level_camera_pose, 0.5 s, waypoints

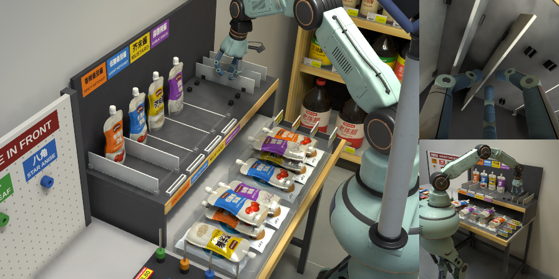R 107 986 1720, -15 99 8, -47 0 -88, 25, tips 0 -21 146, 18 10 146, -17 11 146. Base. Camera 1214, 3 60 80, 100 -4 0
R527747680485599508453500412025t500500500i500500500m500500500 B500500500

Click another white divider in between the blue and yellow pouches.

R527750681485599508453500412011t500507501i493496500m507495501
